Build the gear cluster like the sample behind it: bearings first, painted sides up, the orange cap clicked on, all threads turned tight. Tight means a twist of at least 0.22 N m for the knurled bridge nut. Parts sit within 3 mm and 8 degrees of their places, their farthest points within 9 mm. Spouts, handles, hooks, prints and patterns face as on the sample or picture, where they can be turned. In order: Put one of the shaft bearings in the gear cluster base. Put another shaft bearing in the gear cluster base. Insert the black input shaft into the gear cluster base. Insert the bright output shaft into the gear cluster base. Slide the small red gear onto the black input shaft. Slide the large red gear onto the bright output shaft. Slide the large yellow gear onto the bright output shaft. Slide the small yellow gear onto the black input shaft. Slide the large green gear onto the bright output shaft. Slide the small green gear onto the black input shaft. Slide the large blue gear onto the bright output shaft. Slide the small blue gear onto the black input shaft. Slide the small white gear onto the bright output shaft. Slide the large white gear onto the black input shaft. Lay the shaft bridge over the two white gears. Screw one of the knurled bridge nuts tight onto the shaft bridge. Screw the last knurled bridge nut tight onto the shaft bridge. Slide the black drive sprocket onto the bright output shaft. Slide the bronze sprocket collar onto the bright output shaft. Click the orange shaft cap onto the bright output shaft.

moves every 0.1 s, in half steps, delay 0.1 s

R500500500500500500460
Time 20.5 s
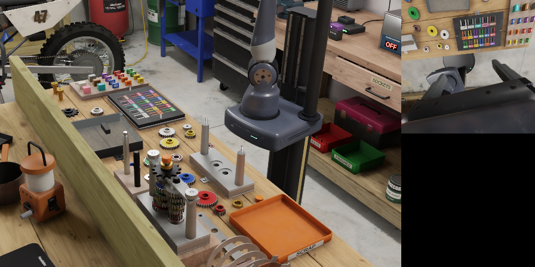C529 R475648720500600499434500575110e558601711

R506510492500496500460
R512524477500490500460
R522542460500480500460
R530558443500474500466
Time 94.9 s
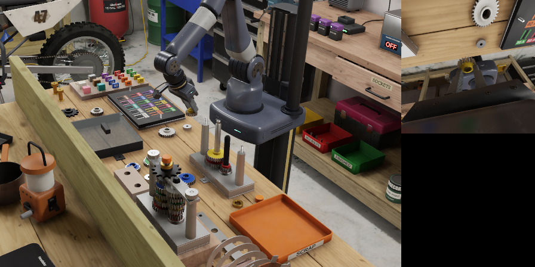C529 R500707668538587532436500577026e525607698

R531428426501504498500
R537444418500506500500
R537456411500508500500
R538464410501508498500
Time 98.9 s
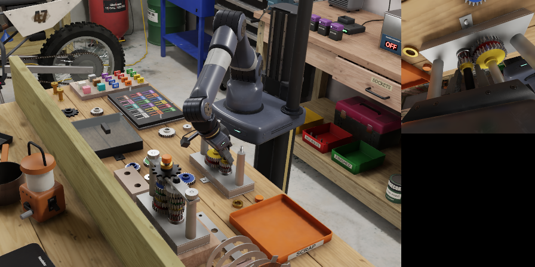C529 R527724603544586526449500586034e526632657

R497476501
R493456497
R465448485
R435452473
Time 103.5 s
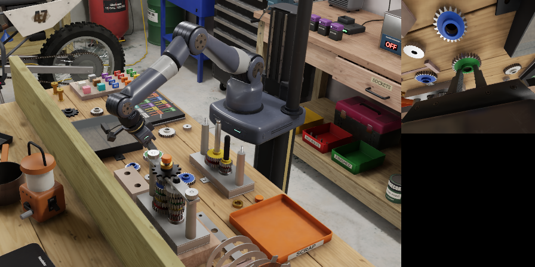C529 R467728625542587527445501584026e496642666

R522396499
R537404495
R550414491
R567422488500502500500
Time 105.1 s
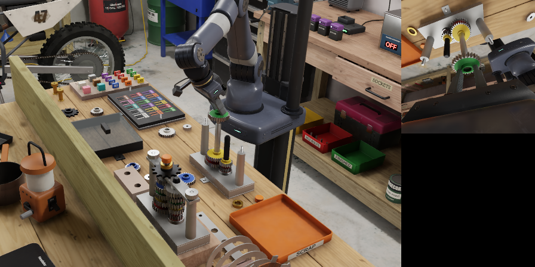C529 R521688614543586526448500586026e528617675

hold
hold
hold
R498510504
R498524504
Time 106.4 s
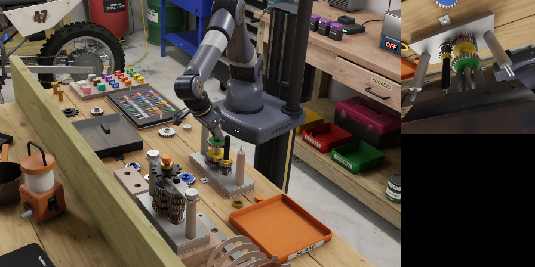C529 R521715614543586526448500586026e524624667

R501516503498502499508
hold
R498498504500500500500
hold
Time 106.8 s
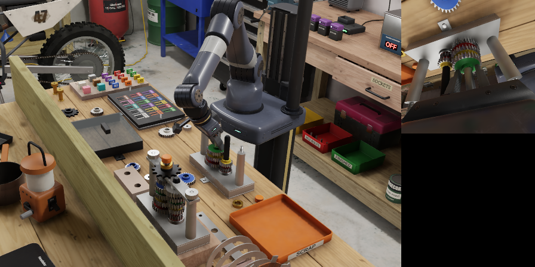C529 R521718614544586525449501586034e524624666

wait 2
R499476502
R493452497
R467440481499498502500
R440448462498494505505
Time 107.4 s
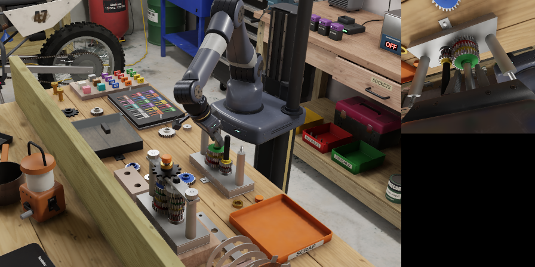C529 R519712613544586525449501586034e523624667

R431478449493484510500
R434512447489474515500
R442534448486470518500
R451542452483470519500
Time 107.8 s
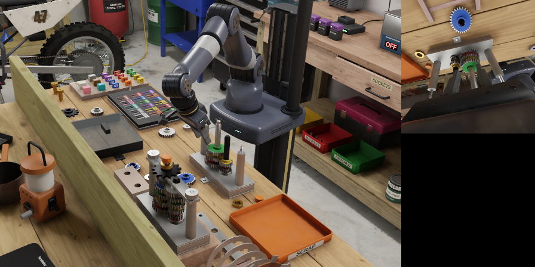C529 R505709602532591525437501578039e519632660

R455544454483470519500
R455546454482470516500
R455544454480470515500
R452544455480470515500
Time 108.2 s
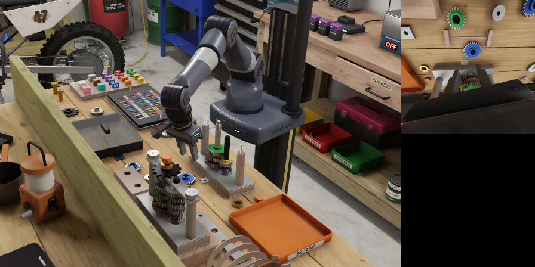C529 R495719591516597518421501562039e518639654

R455544454478470514500
R454544456479472513500
R462534463481476509500
R469528471484480506500
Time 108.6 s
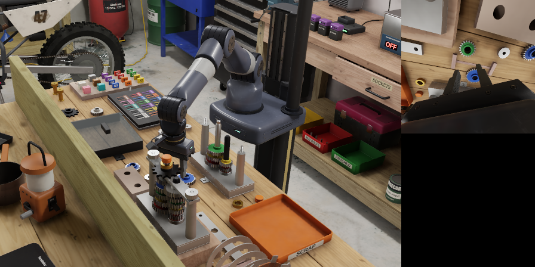C529 R485729581504600506410501544039e516646651

R481516483489488504500
R492506492495494502500
hold
hold
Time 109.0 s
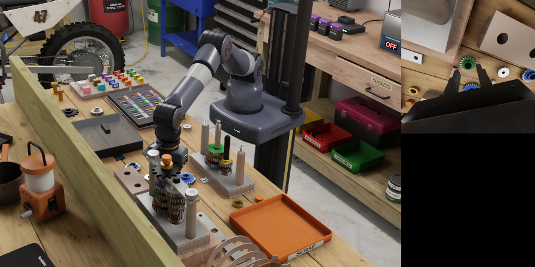C529 R481732577501600500407501536039e515647650

hold
R500514500
R501530498500498500500
R501536498
R502530501499498502500
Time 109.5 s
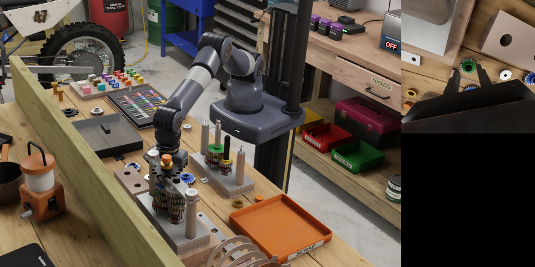C529 R482737576501600500406501535039e514650649

R501518503
hold
hold
R501496503500500500461
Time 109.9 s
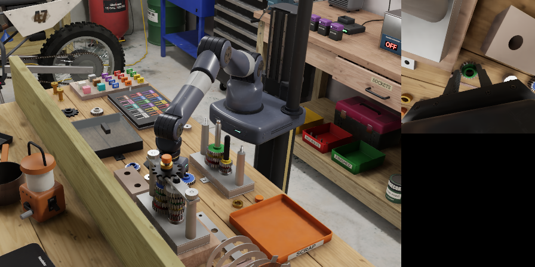C529 R482740576500600500406500534039e514651648

hold
hold
hold
hold
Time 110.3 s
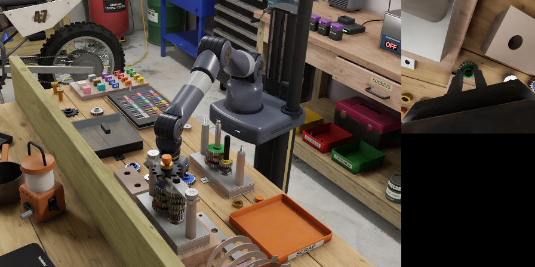C529 R482740576500600500406500534026e514651648

hold
R499476502
R501452503
R502422505
R508406508
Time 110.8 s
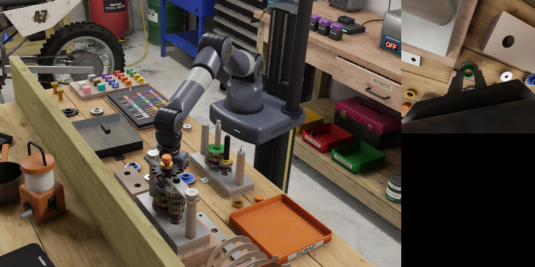C529 R482728577500600500406500534026e515647650

R520398513500496500500
R534406522500494500500
R552414532500490500500
R566428538501488498500
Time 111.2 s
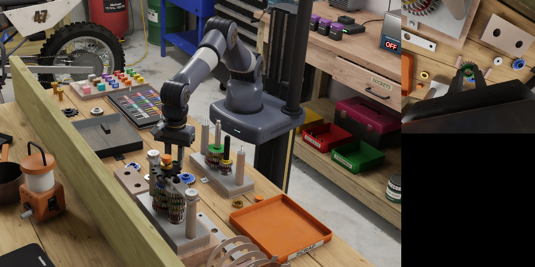C529 R489711581500600500405500530026e521634657

R577442543501486498500
R582454547500486500500
R585460551500486500500
R585460551500486500500
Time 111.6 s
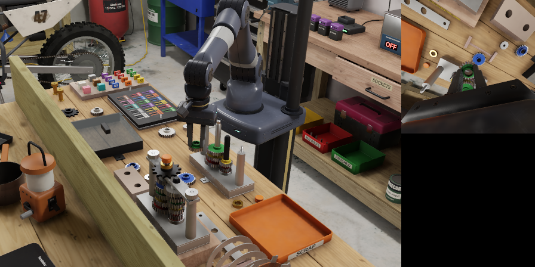C529 R509700592500600500402500519026e531620668

R584460548500486500500
R580464547501486498500
R565484540501488498500
R544504528500492500500
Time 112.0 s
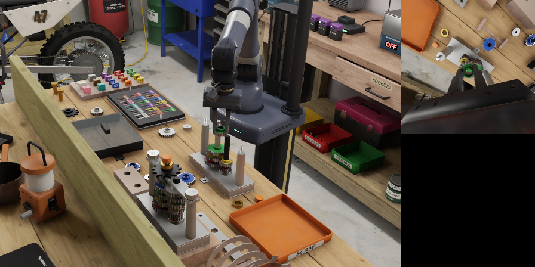C529 R525695600500600500400500509026e539612679

R522510514
R506508505
R499504502501500498500
hold
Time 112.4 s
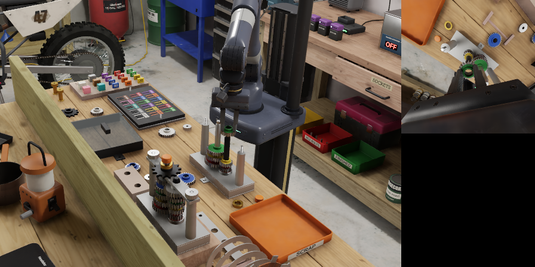C529 R527697601501600500400501508026e540611680

hold
hold
R498512504
R498528504
R498540504
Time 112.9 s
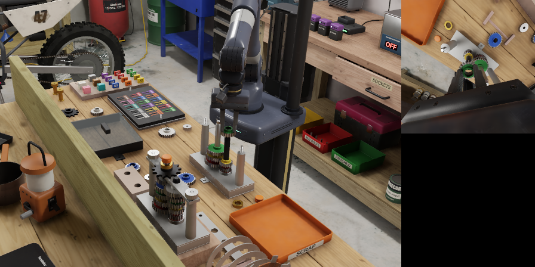C529 R526699601501600500400501508026e540612679

R499548502
R499566502
R499576502
R499562502
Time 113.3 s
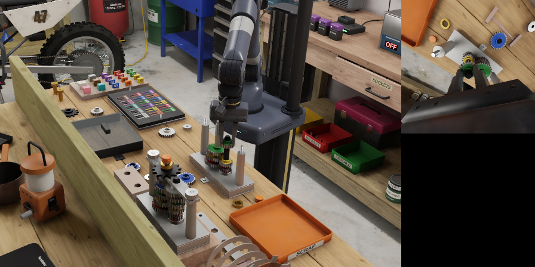C529 R526712601501600500400501508026e539615674

R499540502499502502510
R499518502499502502508
R501504503500500500500
hold
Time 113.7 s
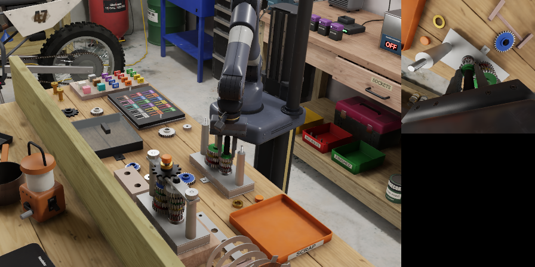C529 R526720601500600500400500509034e539617672

hold
hold
R498476504
R498452504
R499424502
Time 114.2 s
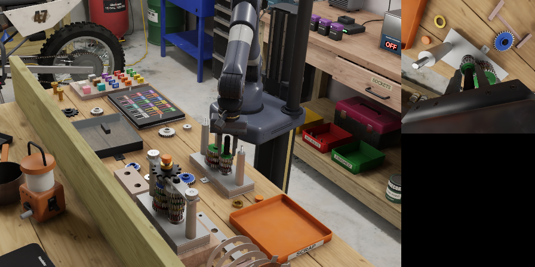C529 R526715601500600500400500509034e539615674

R496408500500498500500
R484404502500494500500
R466414502500490500505
R439458499500480500500
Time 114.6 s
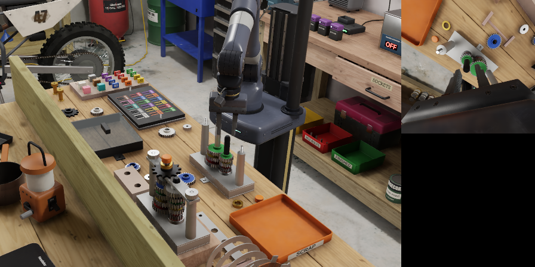C529 R523695601500600500400500505034e539612680

R418510497500472500500
R414550497501470498500
R420566497500474500500
R433578499500478500500
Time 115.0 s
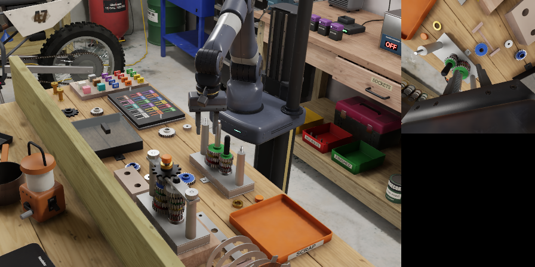C529 R505703600501600500401501484039e531616675

R444584499500480500500
R456590500499486502500
R470590500497490501500
R484580502
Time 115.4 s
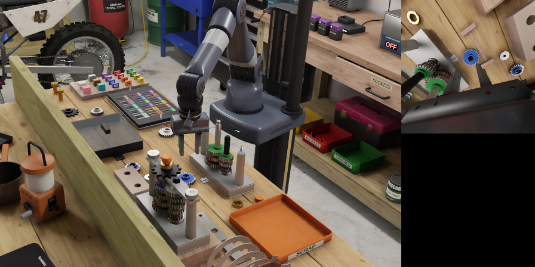C529 R495723599501600500404501473039e524623667

R493562501500498500500
R498536504
R501514503
R501502503
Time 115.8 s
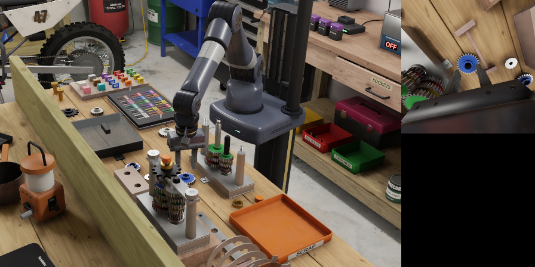C529 R494732599501600500404501472039e522627664

hold
hold
R501514503
R501532503
R501538503
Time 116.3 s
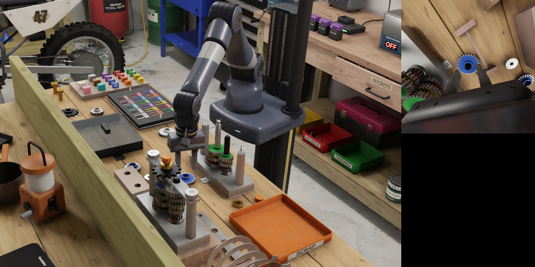C529 R494735599501600500404501472039e522629662

R499530502
R498516504
R499504502
hold
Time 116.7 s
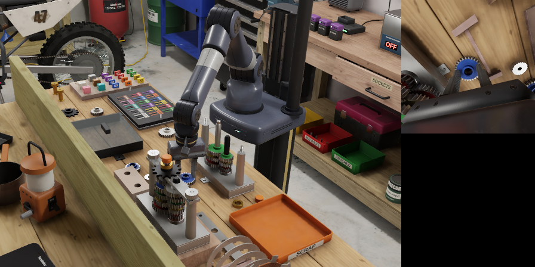C529 R494740599501600500404501472039e521631661

R501498503499500502461
hold
hold
hold
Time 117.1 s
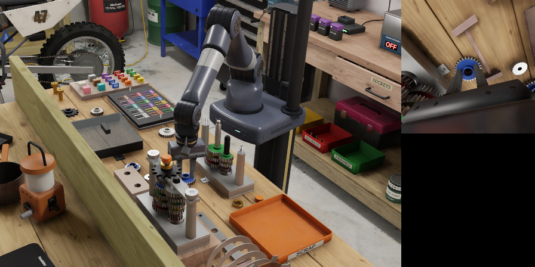C529 R494740599500600500404500472027e521630661

hold
hold
R499474502
R499448502
R499418502
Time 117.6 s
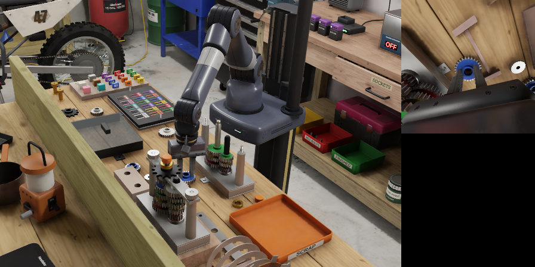C529 R494735599500600500404500472026e522628663

R501400503
R503388503
R506390507
R515392511
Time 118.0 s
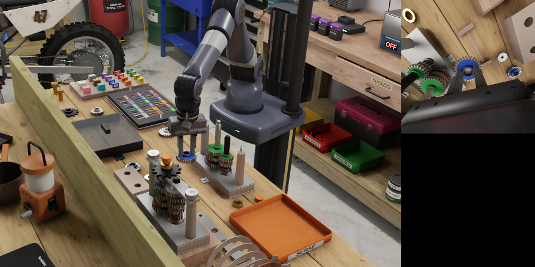C529 R495713599500600500404500472026e526620670

R527396518
R544406528500498500500
R560416538
R575432544500498500500
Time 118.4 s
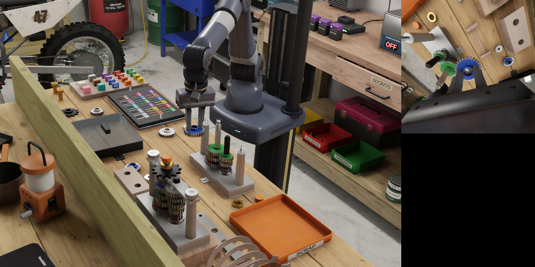C529 R506691606500600499404500471026e533612681

R577450548
R565480540501498498500
R550504531
R525514518500498500500
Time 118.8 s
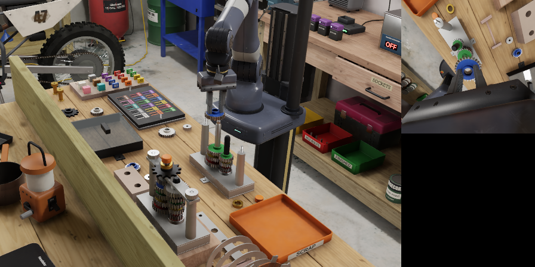C529 R518688613500600500405500470026e540606691

R508508508
R499502502
hold
hold
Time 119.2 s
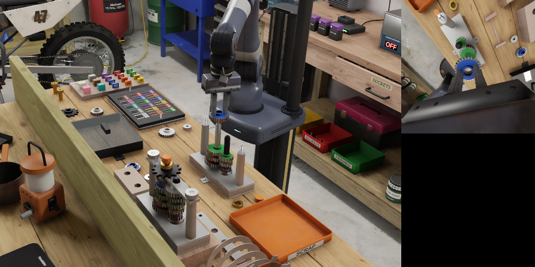C529 R519689613500600500405500469026e540606692

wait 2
R499510502
R499522502
R500530504
R500534504
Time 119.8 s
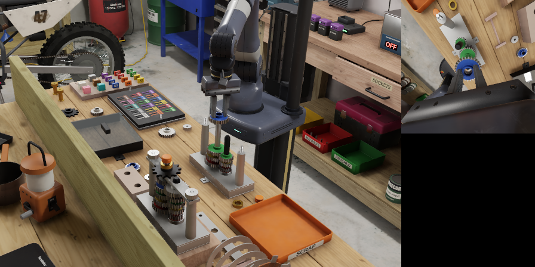C529 R519693613500600500405500469026e540607691

R499548502
R499564502
R499568502
R500566504
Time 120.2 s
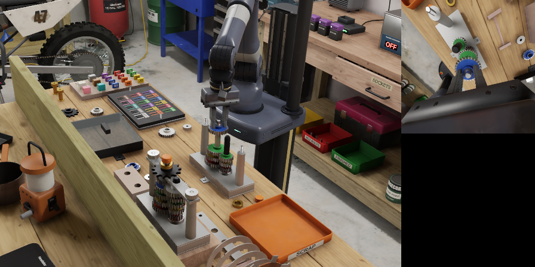C529 R519705613500600500405500469026e538609686

R500548504
R499530502500500500510
R499512502500500500508
hold
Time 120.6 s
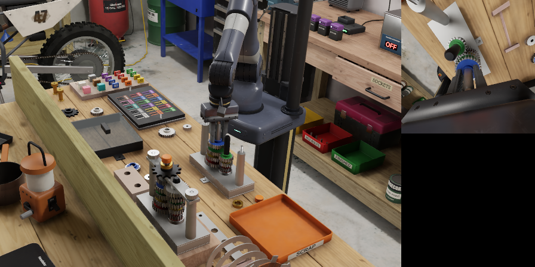C529 R519715613500600500405500469034e537611682

hold
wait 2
R499476502
R499450502
R498420504
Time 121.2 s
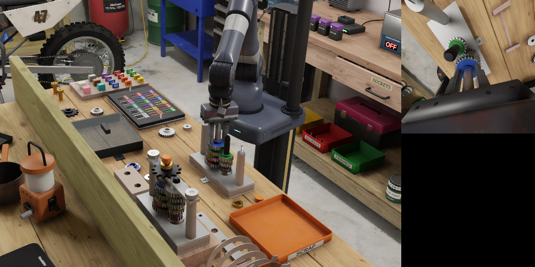C529 R519711613500600500405500469034e538609685

R495402502
R477400503500496500500
R457414503500492500505
R429460501501488498500
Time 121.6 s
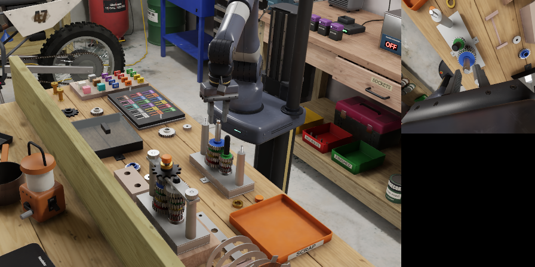C529 R516692614500600499405500467034e538607691

R410508501501484498500
R403546501500484500500
R409562503499484502500
R413568503500484500500
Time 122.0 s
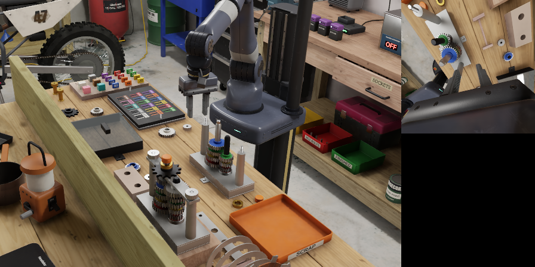C529 R497694613501600500410500457039e530610685

R414568501500484500500
R416566502499486502500
R415566504499486502500
R416564502499486502500
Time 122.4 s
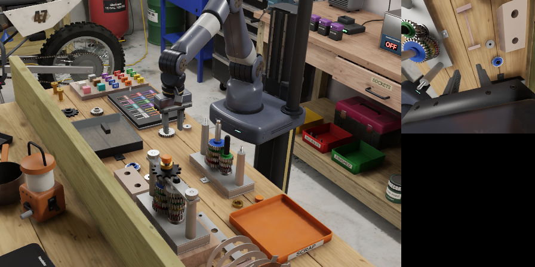C529 R479710613501600500415500447039e518618678

R416566502500486500500
R416566502500484500500
R418564503499484502500
R431552502497488501500
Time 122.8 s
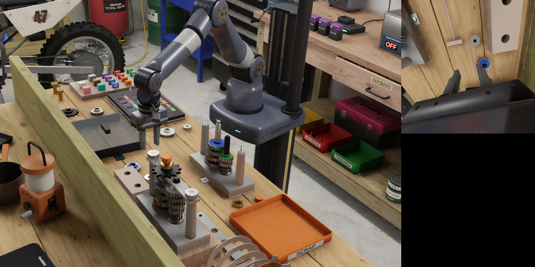C529 R460724613501600500422501437039e506629671

R446542502497492501500
R468524503500494500500
R487508501
hold
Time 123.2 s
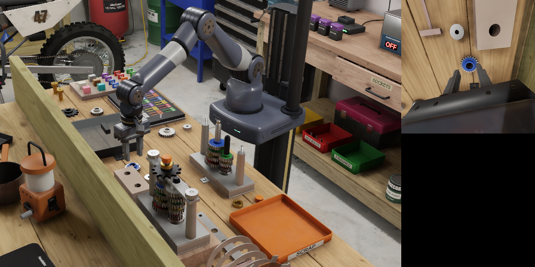C529 R450732613501600500426501433039e500636669

hold
R501498503
hold
R501502503
R501516503
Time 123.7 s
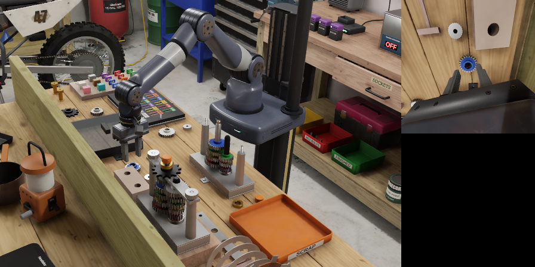C529 R450733613501600500426500433039e500636669

R501530503
R501534503
R502530501
R501518503
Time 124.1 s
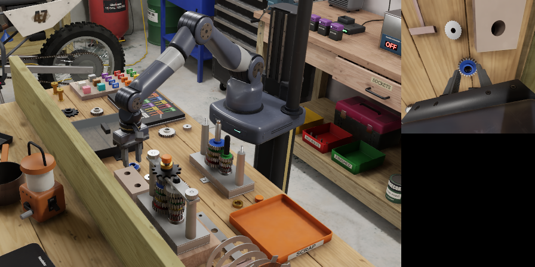C529 R450740613501600500426501433039e498639668

R499504502
hold
R502498501499500502461
hold
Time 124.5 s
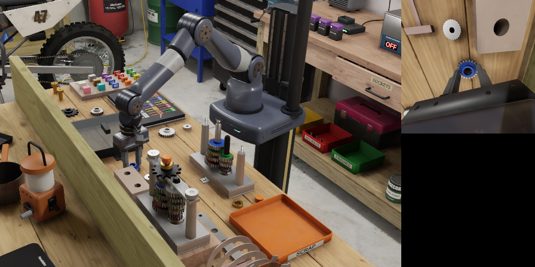C529 R450740613500600499426500433034e498639668

R501498503
hold
hold
hold
R501476503
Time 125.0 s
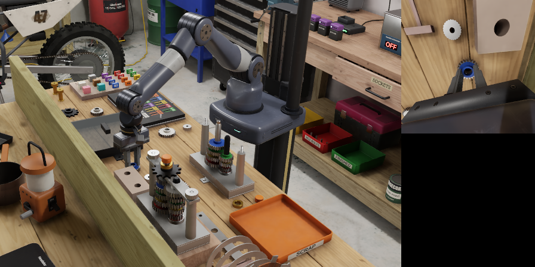C529 R450740613500600500426500433026e498639668

R502448501
R504418500
R511400500
R529396498500498500500
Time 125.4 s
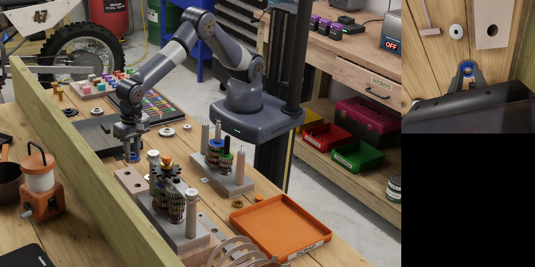C529 R451725613500600499426500433026e502632671

R548402495500496500500
R569418491501494498500
R585436490501492498500
R598452487500492500500
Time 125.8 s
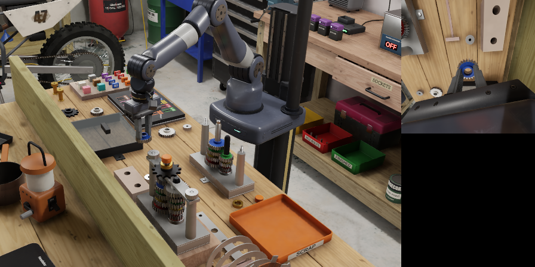C529 R465707611500600500429500429026e513622675

R601460486500492500500
R602464486500490500500
R602466488500490500500
R604464487500492500500
